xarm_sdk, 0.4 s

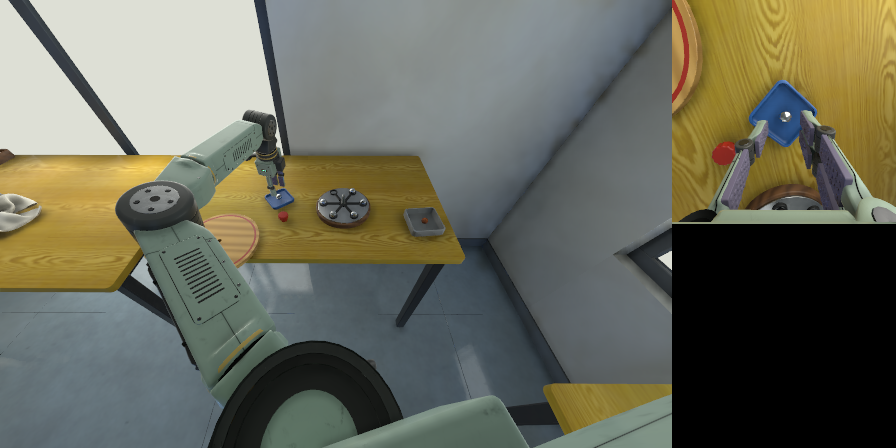R 911 33 75, 19 1 -98, 88 -44 17, 40. Base. Camera 233 -19 581, 65 -17 -74, -24 -97 0
arm.set_servo_cartesian([910.7, 32.7, 74.9, 170.3, -5.1, 64.1])
arm.set_gripper_position(285)
base.move(0.0, 0.0, 0.0)

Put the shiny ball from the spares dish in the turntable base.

arm.set_servo_cartesian([916.8, 30.6, 48.8, 170.4, -5.6, 64.1])
arm.set_gripper_position(256)
base.move(0.1, 0.2, 0.0)
